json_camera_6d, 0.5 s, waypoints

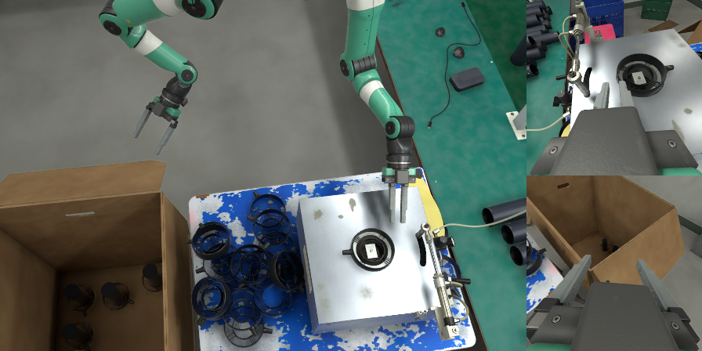R -351 -100 1524, -52 82 24, -77 -57 28, 80. L 361 116 1357, 1 99 11, -100 1 0, 17. Base. Camera 2257, 0 -44 -90
{"right": {"position": [-0.351, -0.100, 1.524], "rotation": [-0.364, 0.043, -0.930, -0.771, -0.574, 0.275], "gripper": 0.080}, "left": {"position": [0.361, 0.116, 1.357], "rotation": [0.004, 0.112, -0.994, -1.000, 0.006, -0.003], "gripper": 0.017}, "base": [0.000, 0.000, 0.000]}

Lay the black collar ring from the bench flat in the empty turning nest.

{"right": {"position": [-0.351, -0.099, 1.523], "rotation": [-0.366, 0.048, -0.929, -0.772, -0.573, 0.275], "gripper": 0.080}, "left": {"position": [0.363, 0.101, 1.360], "rotation": [0.010, 0.101, -0.995, -1.000, 0.016, -0.008], "gripper": 0.017}, "base": [0.000, 0.001, -0.001]}
